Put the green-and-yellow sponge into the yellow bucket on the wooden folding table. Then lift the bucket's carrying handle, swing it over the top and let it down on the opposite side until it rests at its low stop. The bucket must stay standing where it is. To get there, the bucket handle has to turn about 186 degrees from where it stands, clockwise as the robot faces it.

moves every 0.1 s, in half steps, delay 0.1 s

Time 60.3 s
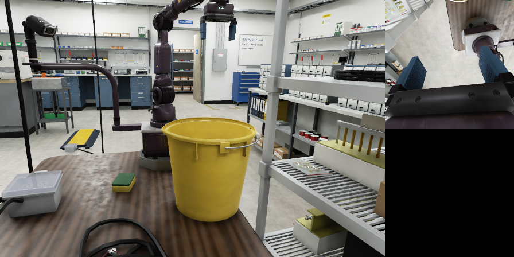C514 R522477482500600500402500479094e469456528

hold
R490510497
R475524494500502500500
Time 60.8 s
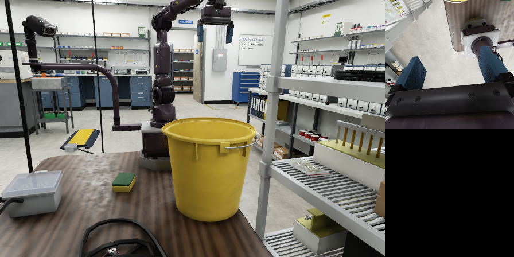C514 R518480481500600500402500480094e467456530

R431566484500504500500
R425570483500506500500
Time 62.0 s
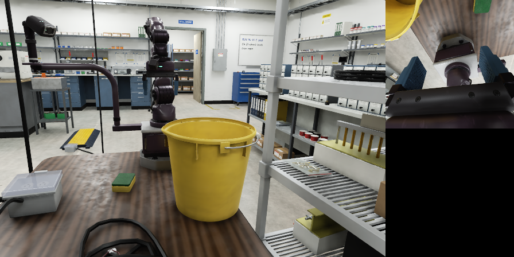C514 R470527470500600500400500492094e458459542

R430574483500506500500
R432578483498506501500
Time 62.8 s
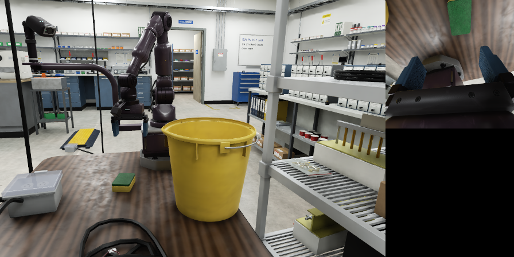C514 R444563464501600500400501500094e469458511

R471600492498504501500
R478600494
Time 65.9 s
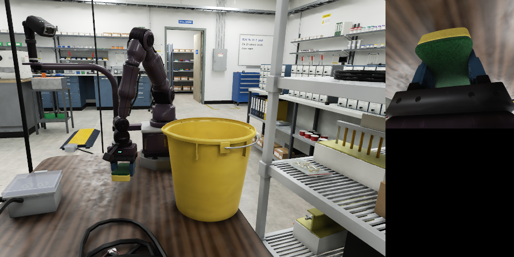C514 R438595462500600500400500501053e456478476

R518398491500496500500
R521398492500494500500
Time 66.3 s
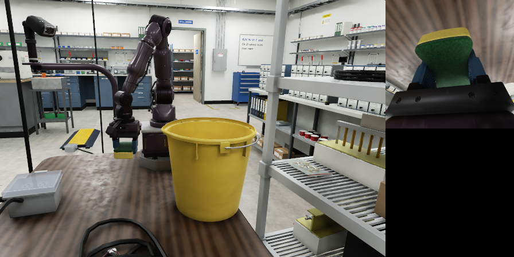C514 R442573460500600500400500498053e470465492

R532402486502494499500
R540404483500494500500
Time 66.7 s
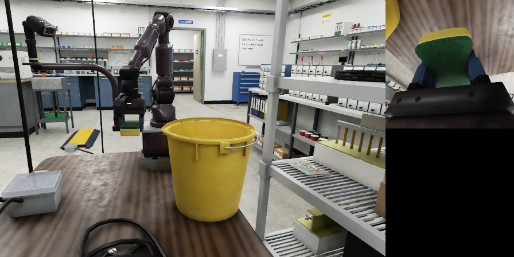C514 R450552457500600500400500494053e471458511

R567426470501494502500
R578438467500496500500
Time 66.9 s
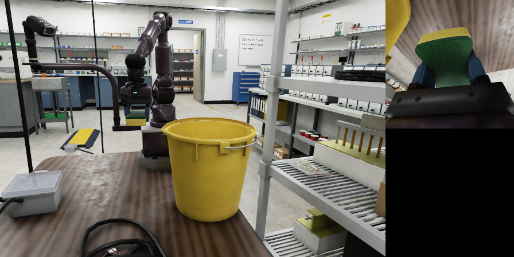C514 R456543454500600500400500492053e469457517

R584448462500496500500
R590462460500494500500
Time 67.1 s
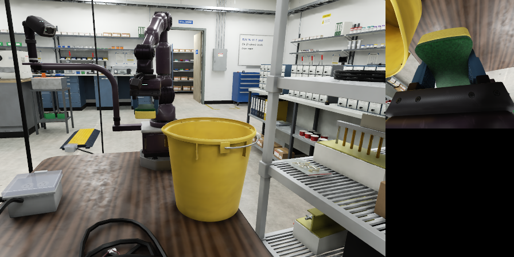C514 R465537450500600500400500490053e469457518

R594476459500494497500
R596488458500494497500
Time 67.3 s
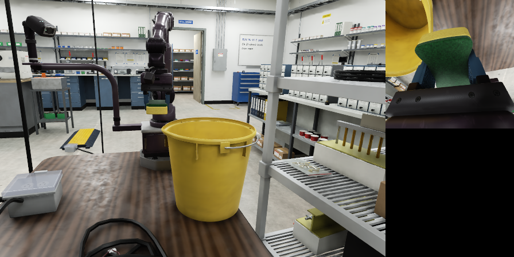C514 R474533446499600500401499488053e471457516

R596496455500494500500
R598504457500494500500
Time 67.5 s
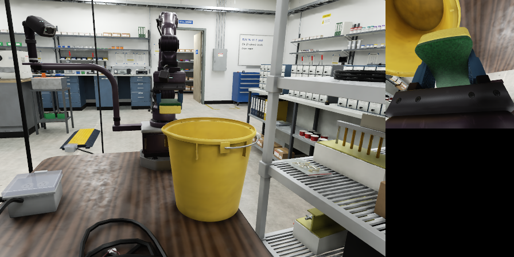C514 R485532441500600501401500486053e475458512

R596508458499494498500
R593508458499494498500
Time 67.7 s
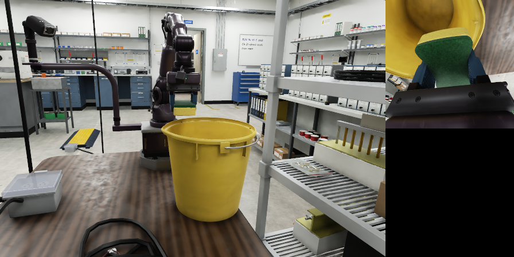C514 R495533436500600501401500484053e481460507

R590508460
R573506468500496500500
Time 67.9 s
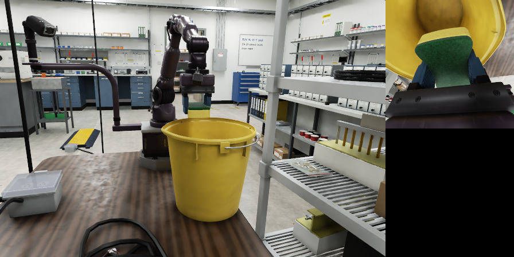C514 R505533432500600500402500482053e486463502

R554504475e536522478
R530502487499498498500
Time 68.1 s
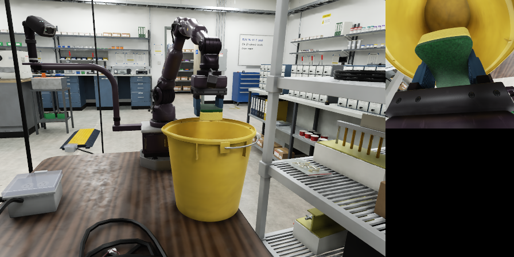C514 R513534428500600501402500480053e491466498

R509502496
hold
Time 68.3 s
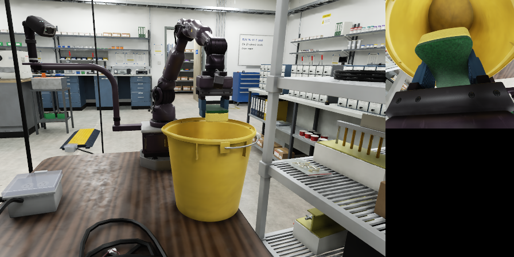C514 R515534427500600500402500480053e494467497

hold
R500526500
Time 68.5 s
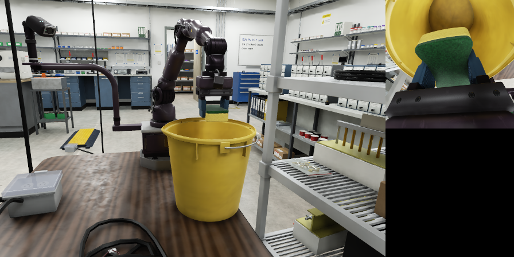C514 R515534427500600500402500480053e493467497

R500556500
R498582501
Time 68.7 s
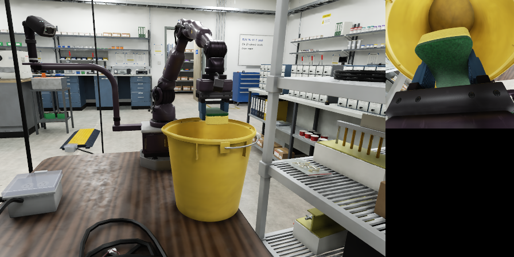C514 R515538427500600500402500480053e494467496

R497598500
R499606498
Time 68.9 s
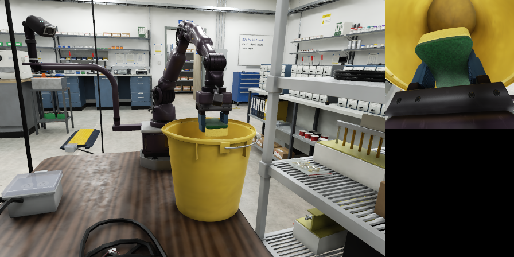C514 R515548427500600500402500480053e495469494

R500606500
R498606501
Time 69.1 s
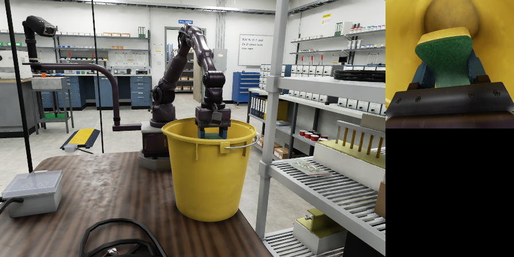C514 R515560427500600500402500480053e498472491

R500606500
R500606500
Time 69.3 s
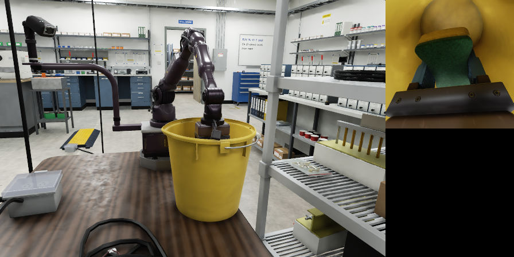C514 R515571427500600500402500480053e500476487

R501604502
R498598501
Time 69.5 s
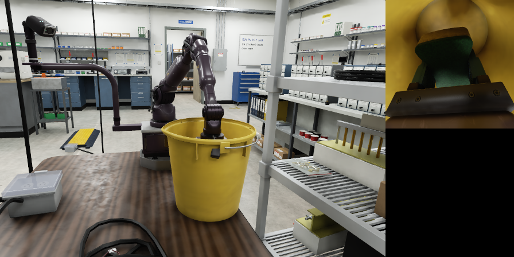C514 R515583427500600500402500480053e502482482

R500590500
R500574500
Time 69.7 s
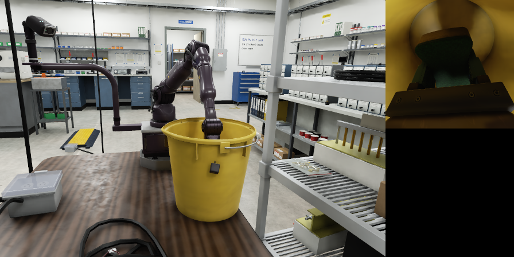C514 R515593427500600500402500480053e504487477

R500558500
R500544500
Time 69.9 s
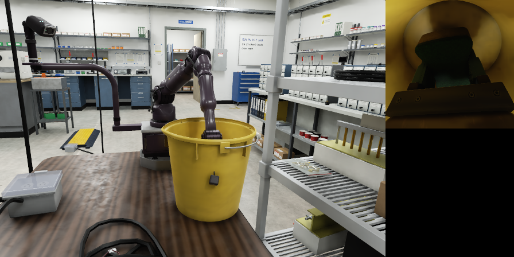C514 R515601427500600500402500480053e505493474

R500534500500500500523
R500518500
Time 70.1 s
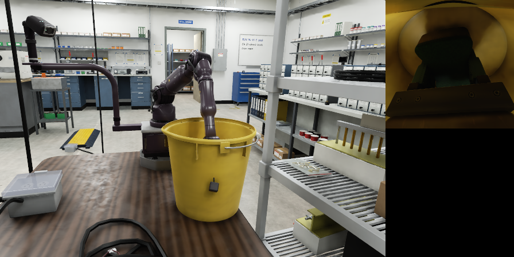C514 R515606427500600500402500480053e506496472

Re510504503
hold
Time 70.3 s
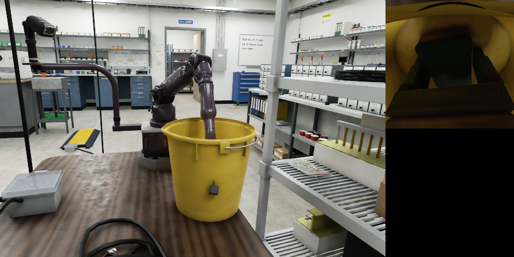C514 R515607427500600500402500480076e506498471

hold
hold
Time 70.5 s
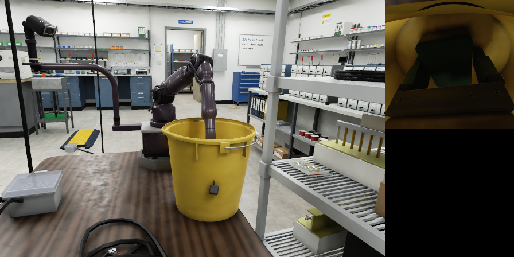C514 R515607427500600500402500480076e507498472

R500472500
R500442500
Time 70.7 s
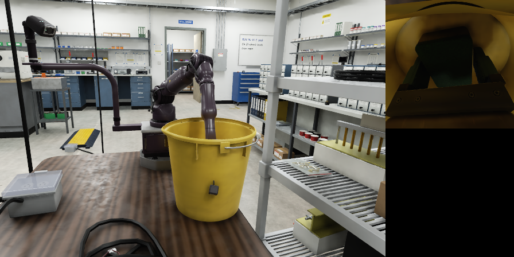C514 R515606428500600500402500480076e507498472

R502414499
R500400500
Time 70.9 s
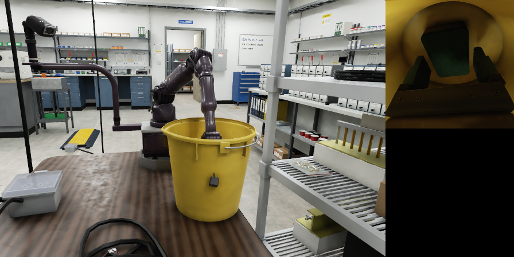C514 R515599428500600500402500480076e506494474

R500392500
R500390500
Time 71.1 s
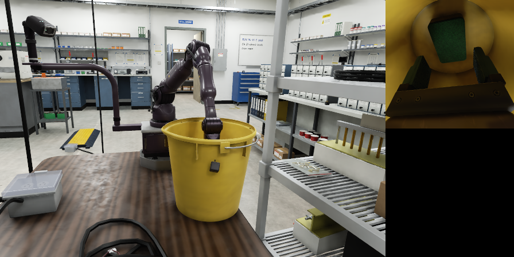C514 R515587427500600500402500480076e505487478

R500390500
R499392498
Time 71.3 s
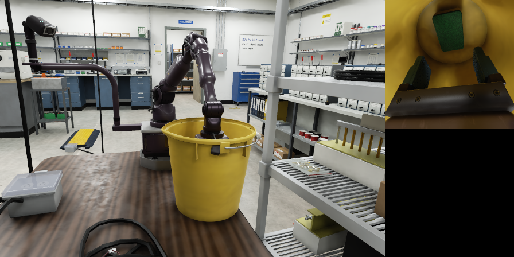C514 R515575427500600500402500480076e502481483

R502394499498500504500
R499396498495498506500
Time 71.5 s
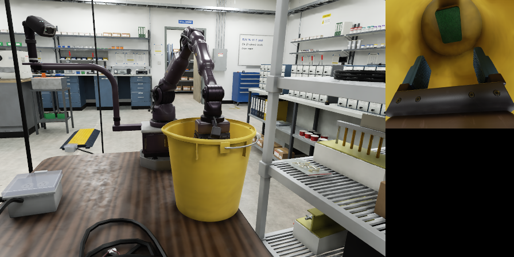C514 R515563427500600500402500480076e500475488

R500406500487496512500
R502416503478496521497
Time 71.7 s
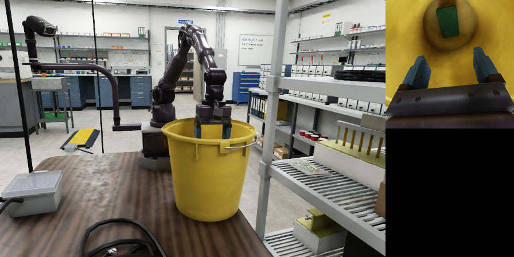C514 R515552427497600497402496479076e498471492

R512422513475494526500
R526426525475494526500
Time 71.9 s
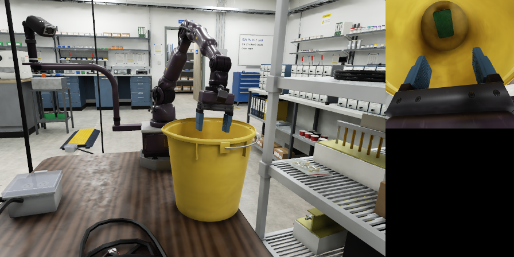C514 R515543428488599488403486478073e497468498

R544442545475494526500
R555460561475494526500e500486550
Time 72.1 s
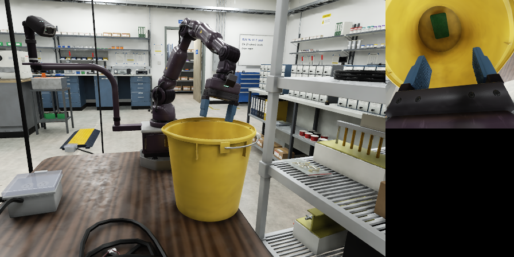C514 R519535431479595478406474478073e497466504

R565478571476494525500e498490534
R569494573477496522500e507498520
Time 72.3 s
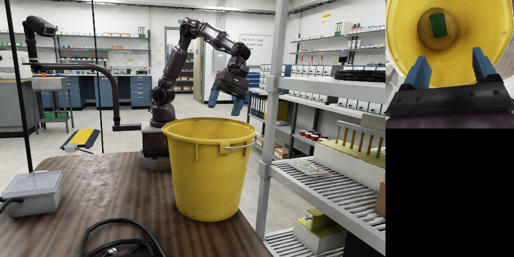C514 R525532439471590469410463478073e497464510

R570514567480496520500e522508506
R568528557483496518500e534516495
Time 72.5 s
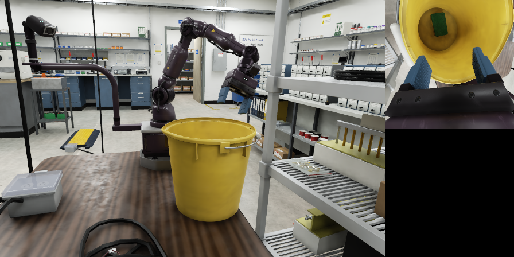C514 R533532447464585461413454480073e498464513

R551538534488498511500e535520486
R532540516493498508500e531520484
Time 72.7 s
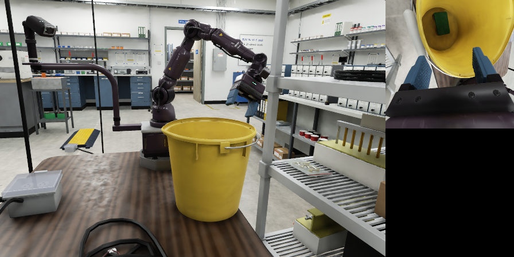C514 R540535452460580455417448482073e501465512

R514526505e517512490
Re505504496
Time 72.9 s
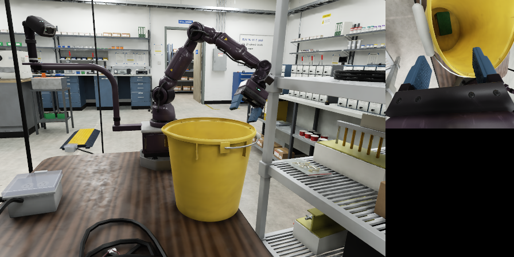C514 R543539453458578453418445483073e505468510

R500502500
hold
R500502500
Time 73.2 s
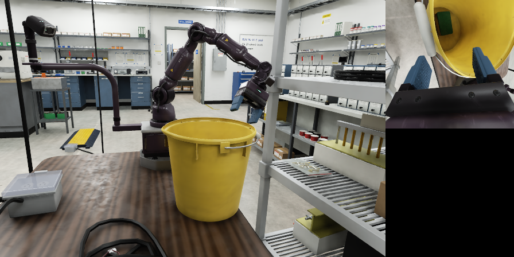C514 R543540453458578453418446483073e505468510

R500516500e503504490
R499534498e506510481
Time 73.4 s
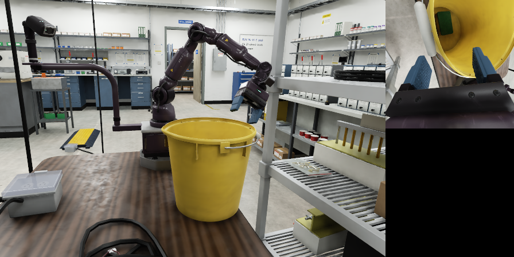C514 R543540453458578453418446483073e506468510

R495544494e511512482
R492546489e512512486
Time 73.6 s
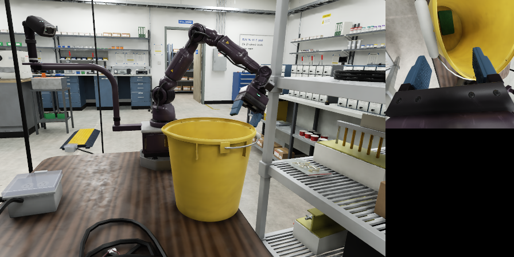C514 R543545453458578454418446483073e506469508

R488540487
R486534485
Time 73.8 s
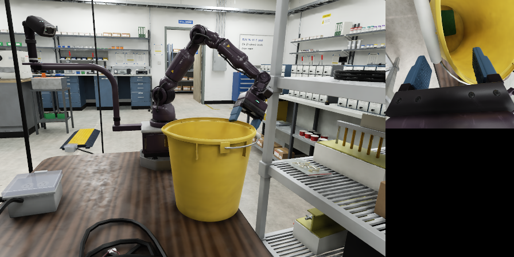C514 R542550451458578453418445483073e508470507

R486528485
R489520486
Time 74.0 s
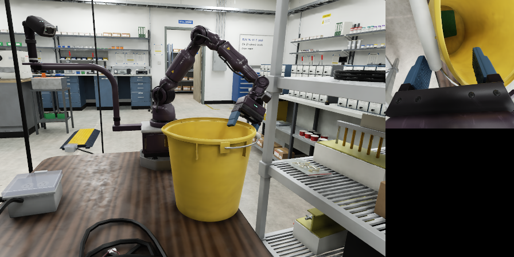C514 R540553450458578454418446483073e508471505

R494510492
hold
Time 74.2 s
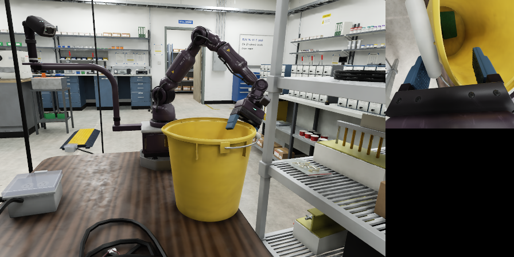C514 R539555448458578453418446483073e509472504

hold
hold
R500490500
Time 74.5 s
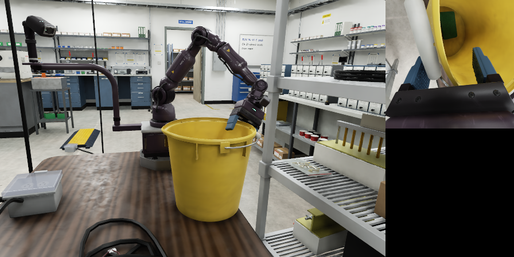C514 R539555448458578453418446483073e509472504

R500478500
R503472500
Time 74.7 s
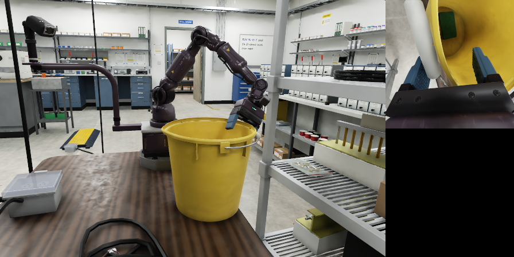C514 R539554448458578453418446483073e509472504

R503470500
R500468500
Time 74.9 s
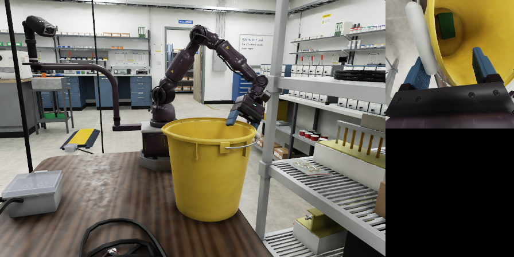C514 R539551449458578454418446482073e507471505

R500464500
R497460500
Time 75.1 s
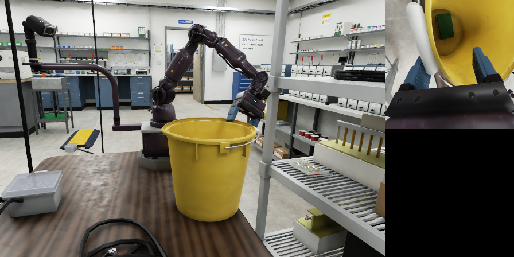C514 R539547449458578453418446482073e506470506

R496458498499500498500
R490454497
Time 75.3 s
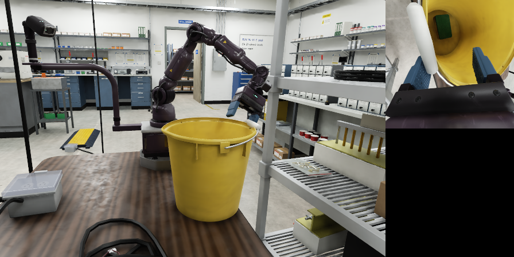C514 R539542449458578453418446482073e504469507

R488450497500502497500
R482446496500502497500
